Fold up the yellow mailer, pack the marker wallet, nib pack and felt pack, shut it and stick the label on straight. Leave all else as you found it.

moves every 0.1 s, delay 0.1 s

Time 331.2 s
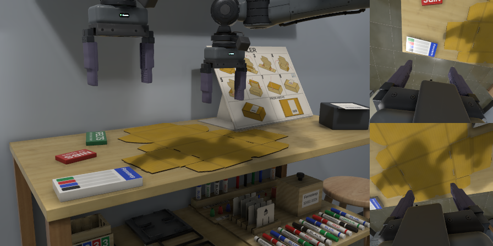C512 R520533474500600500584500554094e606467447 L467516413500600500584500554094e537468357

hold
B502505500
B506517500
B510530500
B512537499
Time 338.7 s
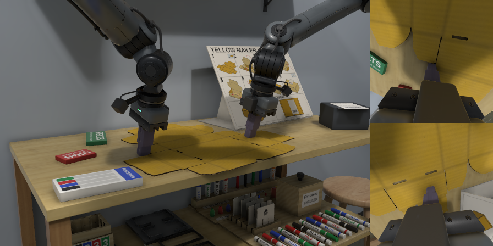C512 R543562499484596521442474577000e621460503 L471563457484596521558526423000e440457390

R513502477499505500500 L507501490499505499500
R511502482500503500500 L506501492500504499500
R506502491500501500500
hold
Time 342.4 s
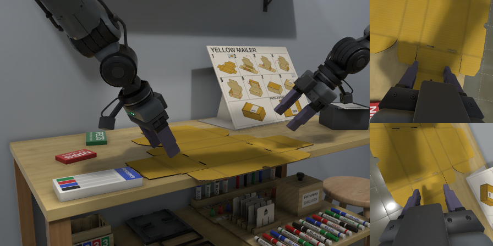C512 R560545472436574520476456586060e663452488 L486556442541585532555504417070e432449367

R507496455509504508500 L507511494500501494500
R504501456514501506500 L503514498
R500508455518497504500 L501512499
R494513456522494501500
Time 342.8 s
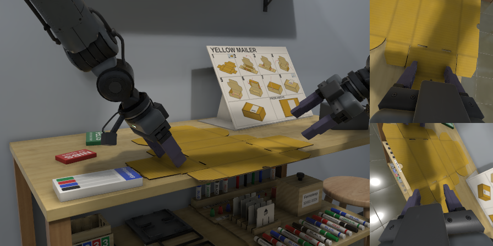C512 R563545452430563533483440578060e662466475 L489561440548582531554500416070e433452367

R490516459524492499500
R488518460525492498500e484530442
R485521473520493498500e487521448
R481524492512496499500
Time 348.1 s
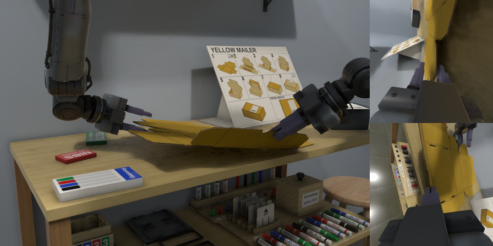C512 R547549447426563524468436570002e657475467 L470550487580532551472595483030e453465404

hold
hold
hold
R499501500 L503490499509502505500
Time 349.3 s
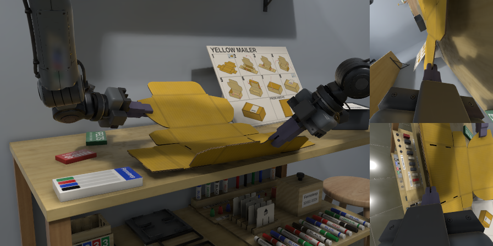C512 R546553445435571528459437566002e653479464 L473540480578514561453578541002e445464389

R497501503 L513488480521502511500
R497500503501501501500 L515487479520501512500
L516487478520502512500
R497500503 L516489478520503512500e493492492
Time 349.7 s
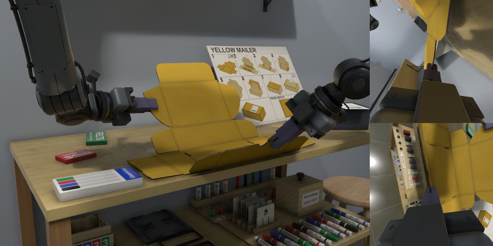C512 R545554445436571529458436565002e652481462 L478534472576508565441551563002e441462381

L516492478520504511500
L516495477520505511500
L516497477520505512500
L516500477520506512500
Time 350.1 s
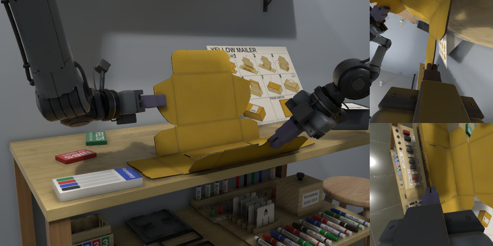C512 R545554445436571529458436565002e651481462 L484531462578502563438517577002e439460377

L516503477519506512500
L517506476518506512500
L517509475518507513500
L517512476518507514500
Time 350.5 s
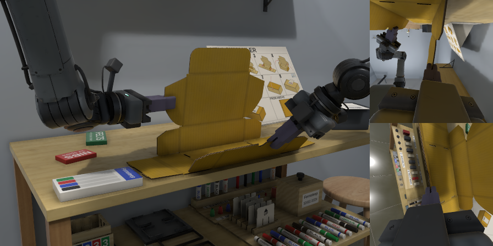C512 R545554445436571529458436565002e651481462 L490530453582499557444480580002e438459376

L516516476517507514500
L517524475515509515500
L515527478512509514500
L503512497500503503500
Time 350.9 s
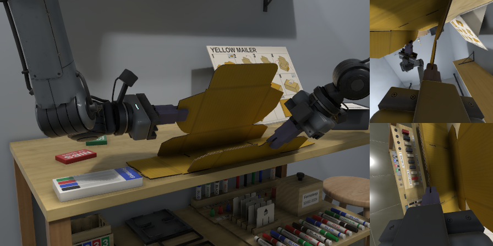C512 R545554446437571531459436565002e651481462 L497536442587503549460448575002e439459379

L491493514487497491500
L485488523482495487500
R500499501498499499500 L484490524481494486528
R499499502492499496500 L485494523480494486500
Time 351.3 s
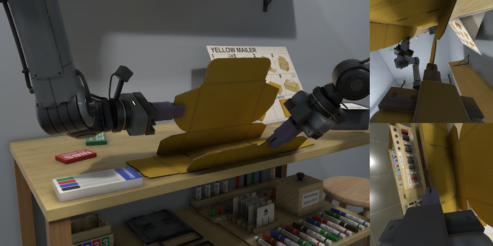C512 R545554446437571531459436565002e651481462 L494533447585500552451465580002e438459379

R497498504487499493500 L486498522479495487500
R496497505485499491500 L486500522479495487500
R495496506484499490500e498488528 L486498522480495487500
R496497505485499490500e494488528 L487500520481496488500
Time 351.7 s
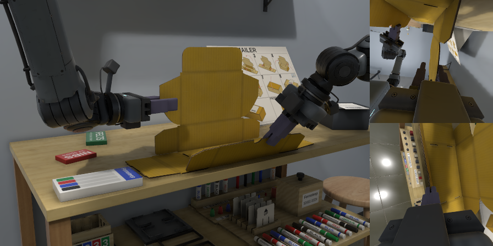C512 R543553448445582516453453575002e651478468 L487531457581500559441501581030e439460376

R496498505486499491500e490492521 L487501518482496490500
R497499505485499491500 L483502509486496492500
R497499505485500490500 L478502497490497494500
R497500506485500490500 L474501490492498496500
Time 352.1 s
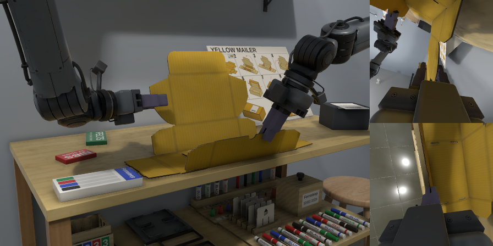C512 R541551450456590498447476582002e648475477 L481531463578503563439529574030e439460376

R497500506484500490500 L473501489493499496500
R498500505488500492500 L482501493495499497500
R500501502495500496500
hold
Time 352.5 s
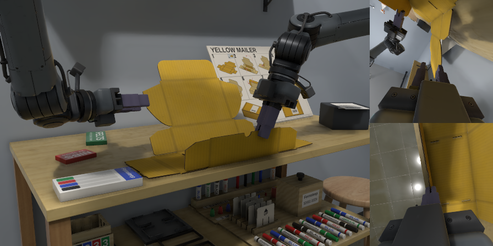C512 R540551453467592481446498584002e638477481 L471532459577505564439539570030e438459372

L501501500
L500500500
hold
L500500500499500500470
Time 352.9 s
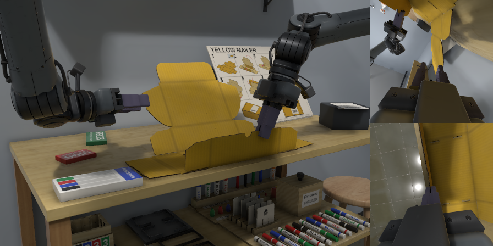C512 R540551453467592481446498584002e638477481 L471532459577505564439539570030e438459372

L498504501488497496500
L496509503473492490500
L494512503465489487500
L494512503463489487500
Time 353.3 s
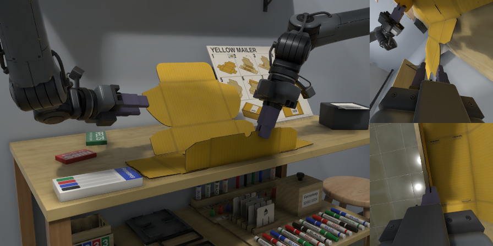C512 R540551453467592481446498584002e638477481 L470534460572515567440562551027e436455371

L495512502463489487500
L495512501463489487500
L495512500463489486500e493485508
L495512500462489486500
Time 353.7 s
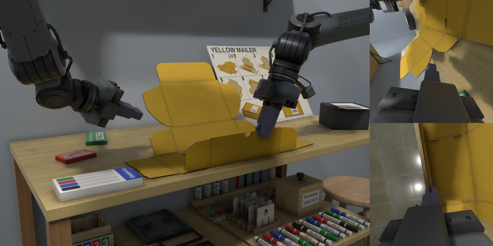C512 R540551453467592481446498584002e638477481 L468540461567539564452588497000e431448370

L496512501462489487500
L496511500463489487500
L497510499463489486500
L497510499463489486500
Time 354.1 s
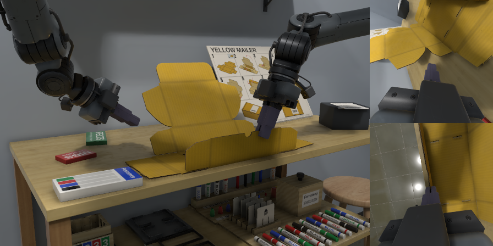C512 R540551453467592481446498584002e638477481 L466545461567557547476577441000e430444376

L498509500463488487500
L498508499463487488500
L500507498465482489500
L502507498467477492500
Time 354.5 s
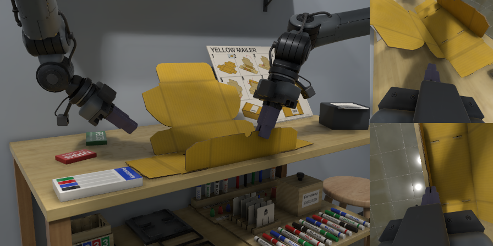C512 R540551453467592481446498584002e638477481 L465548461572564527504535406000e433445389

L504507497468475495500
L504506499469474496500
L511509504474477497500
L521513510481483498500e508510509
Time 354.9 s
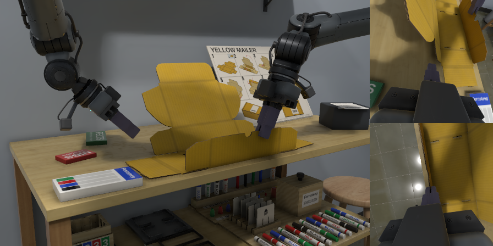C512 R540551453467592481446498584002e638477481 L467552460568570522542487410000e435448390

L527513510489490499500
L526509504
L521503492503497503500
L515498482508495507500
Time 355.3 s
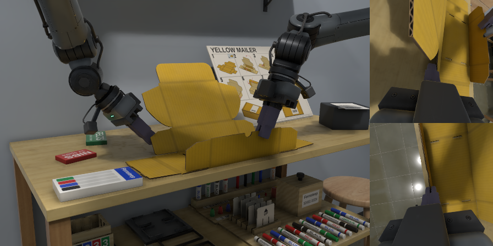C512 R541551453467592481446498584002e638477481 L478556463566572521553475419000e438453393

L513495478512494509500
L516495481514495509500
L519496487514497509500
L522496492513498511500
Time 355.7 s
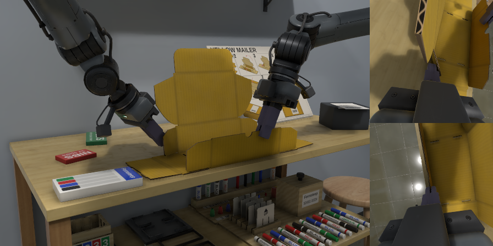C512 R541551452467592481445498584002e638477481 L484555455554575539561497421000e434453373

L524495498510498512500
L525496503508498513500
L524498510505498514500e506510508
L522501515500497515500
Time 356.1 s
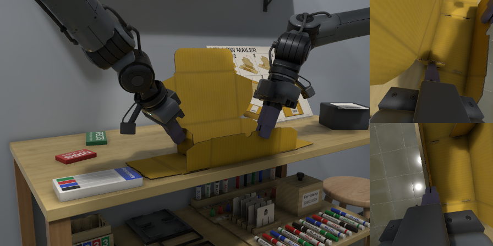C512 R541551453467592481446498584002e637477481 L495553454538577551562520424000e435455366

L519503521498495514500
L517506522497494512500
L512511523496495510500
L508514524497497509500
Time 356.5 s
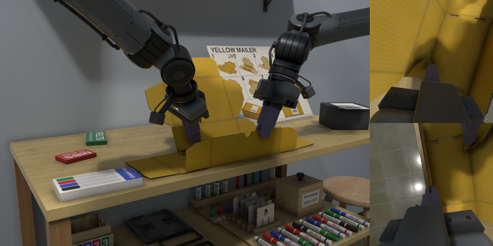C512 R541551453467593481446498584002e637477481 L503555463518585550563530428000e440462376

L504511517499499507500
hold
L502496486498501498500
L504486466496503494500e485487479
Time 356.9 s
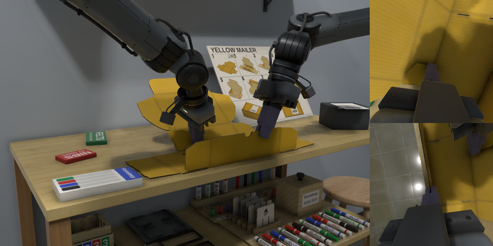C512 R541551453467593481446498584002e638477481 L504558469510587549562533429000e445466385

L504479456494504492500e480480474
L503475456493504491500e481478475
L501472459491505492500
L498470460490506492500
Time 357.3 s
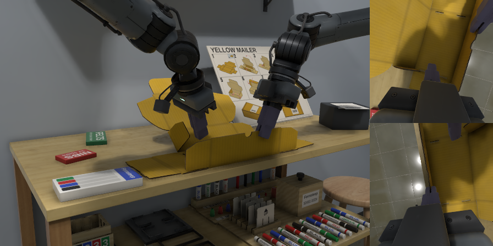C512 R541551453467593481446498584002e638477481 L506549450523589540561518423000e438459374

L499479458491506493500
L501492453493504496500
L503504452494503497500
L503513456496502497500
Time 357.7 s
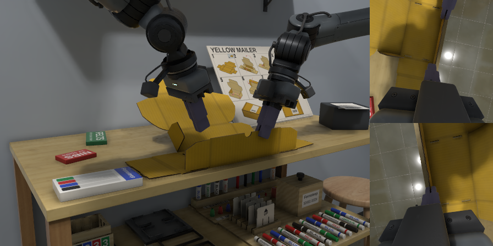C512 R540551453467593481446498584002e637477481 L506542431533591527556504417000e433450364

L502526472498501498500
L501540492499501499500
R500501500 L494532510e505513514
L483513519
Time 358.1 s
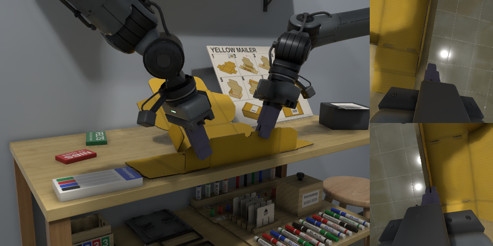C512 R541551452467593481446498584002e638477481 L506555421536590523554500416000e434452358

L479501526
L485500529
L496500532
L505499532499500500500
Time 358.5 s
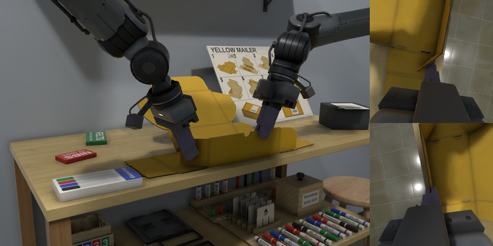C512 R540551453467593482447498585002e637478481 L499556433536590523554500416000e434453365

L516499528497501499500
L525499521495503497500
L531500510494504496500
L533500500494503496500e510508524
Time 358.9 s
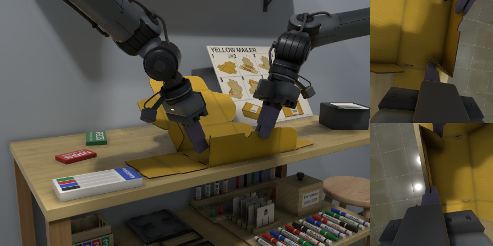C512 R540551453467593482446498584002e638477481 L508556444540590517551494414000e438458378

L524500496496502497500e507505515
L510500497
hold
hold
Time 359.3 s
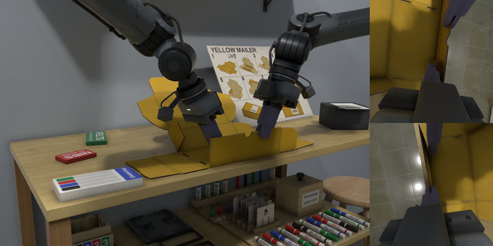C512 R541551453467593481446498584002e638477481 L516556443543590512549488414000e441461384

L491485506503495501500
L482469511506489502500
L475464506503483499500
L473468497498479493500
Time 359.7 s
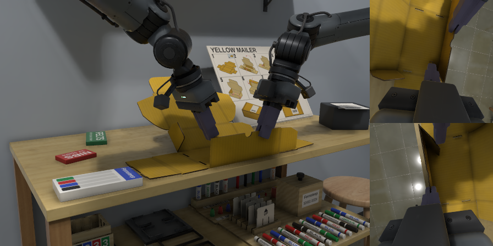C512 R541551453467593481446498584002e637477481 L511547445540589521559493419000e438458380

L470478490494478489500
L467489486492478487500
L466494485491478486500
R500500500499500500500 L466496485491478486500
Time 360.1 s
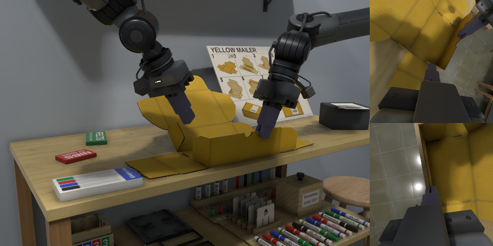C512 R540551453467593481446498584002e637477481 L497538441546585527580474445000e432449365

R502498501497500503500 L466496485491479487500
R504495502495500506500 L466496485490479487500
R505493502495500507500 L467496486490479486500e498483479
R504493502495500507500 L467499486491478486500e499485482
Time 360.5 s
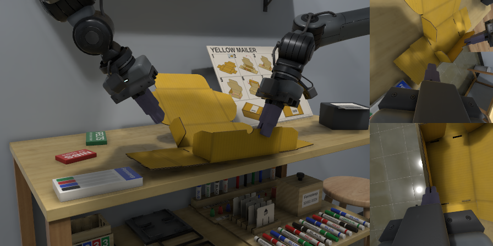C512 R542549453462590478446498584002e641476481 L481537434553579531585451479000e430442352

R502496501496500505500 L470508488491479486500
L475519489490481485500
L479528491489482484500
L484535493489482484500
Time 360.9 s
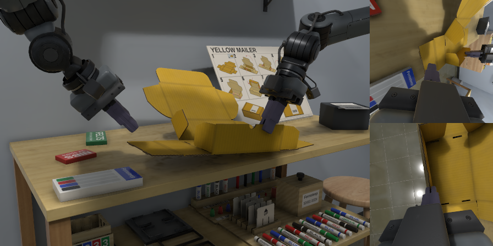C512 R542548454458587475446498584002e645473482 L469542429560571538572432513000e431439347

L496535500492486486500
L509530507495490489500
L520523513498494493500
L526515515500498497500
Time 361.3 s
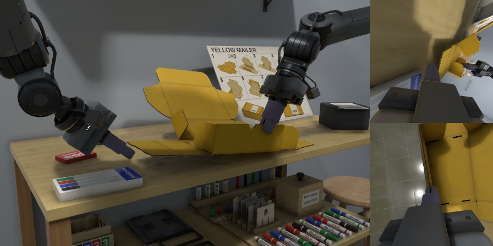C512 R542548454458587475446498584002e645473482 L469556430566563542553422533000e434450352

R498504498501500498500 L525498513502500497500
R496507497502500495500 L523484510503500496500
R490506495503500495500 L526483510502501497500
R491505496503500496500 L529489512e500502503
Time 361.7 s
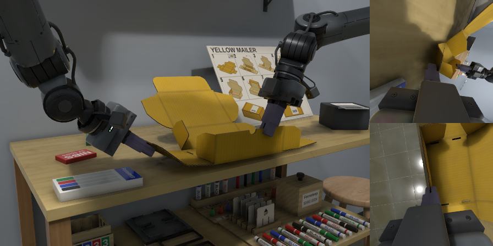C512 R543550453465591478445499584002e642475482 L478554435568558545548419532000e437455354

R492502496501500499500 L536493516e502506507
R497503498 L534497517e504509509
L530497516
L526499515
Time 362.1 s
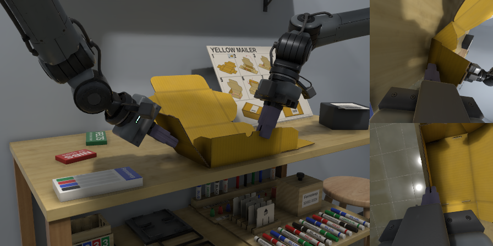C512 R541551453467592480446499584002e638477481 L491551442569557544548418531000e437457356

L517500509
L502499501
L482495487
L465490477
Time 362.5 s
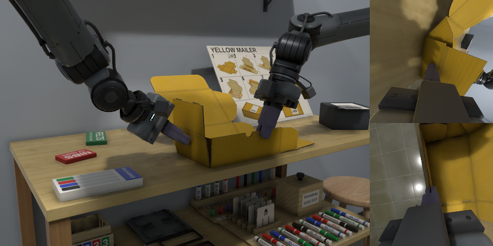C512 R541551453467592480446499584002e638477481 L496551444569557544548418531000e439459358

L456488472
L458487472501500501530
L466483472502504505500
L478478471503509510500
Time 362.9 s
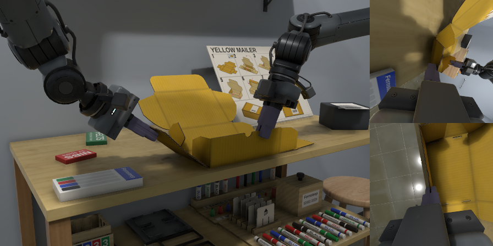C512 R541551453467592480446498584002e638477481 L478545432568558544550419530000e435450349

L495475477506512516500
L510475483507515520500
L520478490508518520500
L523483496509520519500
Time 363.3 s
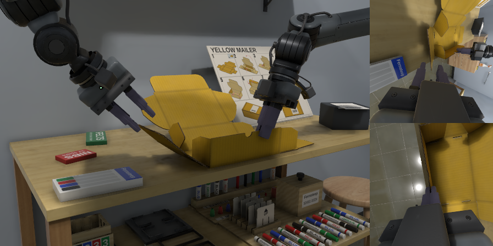C512 R541551452467592480446498584002e638477481 L477534423559571537574433511030e432436340

L527490503509521517500
L530496508509522515500e497509516
L531499513510523514500
L531501514510523513500
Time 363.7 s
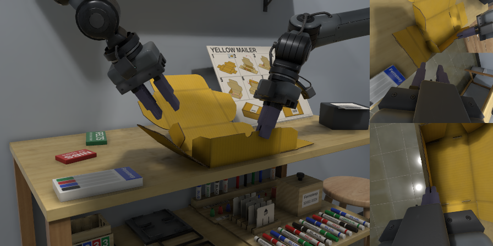C512 R541551452467592480446498584002e638477481 L490530424551581530586455475030e431435342

L532502514510523513500
L532502515510523513500
L533503516510523513500
L535506517509523514500
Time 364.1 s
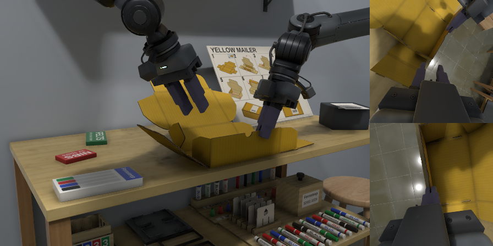C512 R541551452467592480446498584002e638477481 L504531431544586526577479440030e431445354

L537513519506520513500
L536521521504516512500e519531553
L529526517502512510500
L519527512501507507500
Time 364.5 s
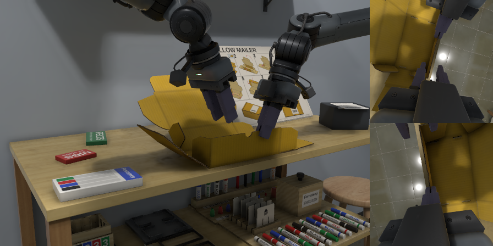C512 R541551453467592480446498584002e638477481 L520538440534591523558499419030e437458374

L510529506500503503500
L503528501500501501470
L499517499
hold
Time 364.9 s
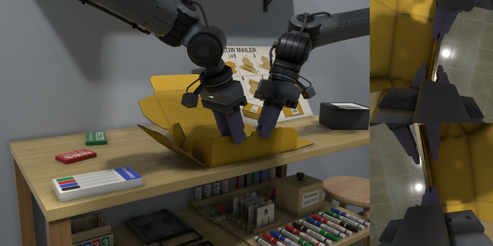C512 R541551453467592480446498584002e638477481 L524551442530593522554502416030e444466381

hold
hold
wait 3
R500501499500499499516 L500500501
hold
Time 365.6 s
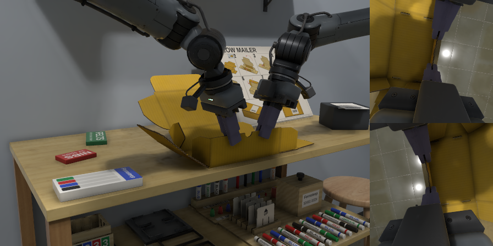C512 R541551453467592480446498584002e638477481 L523551442531593522554502416002e444466381

hold
hold
L500501500
hold
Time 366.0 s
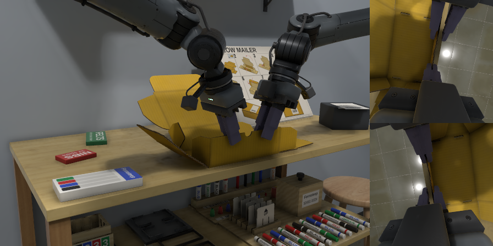C512 R541551452467592480445499584018e637477481 L523551442530593522554502416002e444466381

hold
hold
R503491500
R506474501
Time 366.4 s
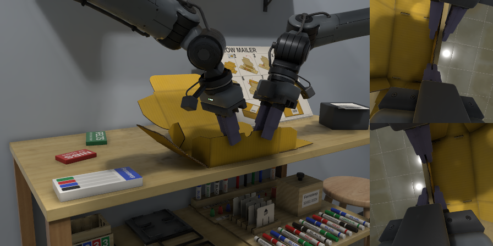C512 R541551452468593480445499584018e637477481 L523551442530593522554502416002e444466381

R516472505500501501482
R530484508499500501500
R540496508498500501500
R541500510498500501500
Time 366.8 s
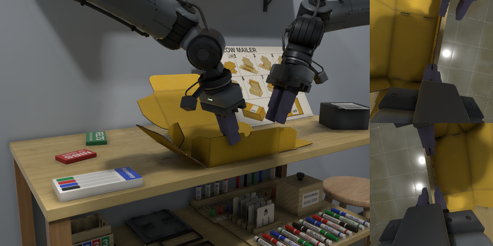C512 R550542455467592479446499584011e645472484 L523551442530593522554502416002e444466381

R538505510498500501500
R532513509498500502500
R522525506
R508536504
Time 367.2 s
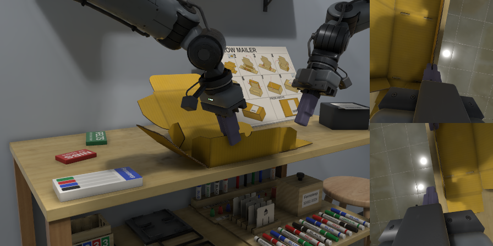C512 R566546459465591477446500584000e661460483 L523551442530593522554502416002e444466380

R495531509
R489515520
R485502529
R481499526
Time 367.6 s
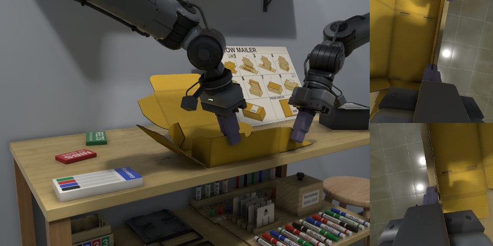C512 R564556465464591477446500584000e659464481 L523551442530593522554502416002e444466381

R475499518
R469499509499500499500
R468499499498499498500
R470500488496498497500
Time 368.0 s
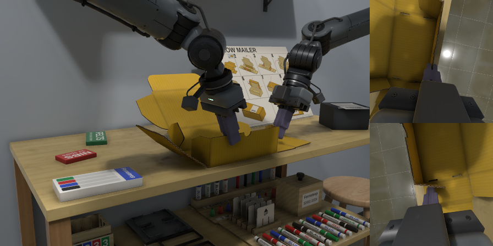C512 R553556472466591475445502584000e649469485 L523551442530593523555503417003e444466380

R477500477494497496500
R485500470494497496500
R493500474495497497500
R498500487
